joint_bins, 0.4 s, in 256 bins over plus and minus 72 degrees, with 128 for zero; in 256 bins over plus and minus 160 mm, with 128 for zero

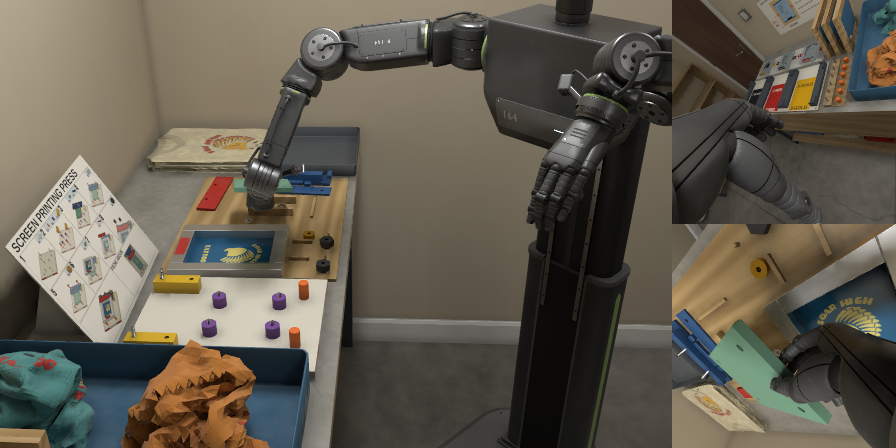R joints 88 52 -143 73 75 -79 -28, 362 -575 171, -51 -86 -4, 2 3 -100, 8, tips 14 39 104, 20 60 104, 5 59 105, -8 36 47, -18 35 43. L joints 144 65 -128 116 87 -67 49, 498 288 493, 0 0 -100, -100 0 0, 81, tips 13 10 103, 18 -89 104, 3 -90 105, -11 -90 102, -24 -88 86. Torso joints 922. Base. Camera 1302 763 962, -58 -66 -48, -75 67 -2

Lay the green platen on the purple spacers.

127 127 129 126 129 128 127 0 128 128 128 128 128 128 128 128 128 128 128 128 128 128 128 127 127 128 126 128 129 127 255 128 128 128 128 128 128 128 128 128 128 128 128 128 128 128 128 61 137 146
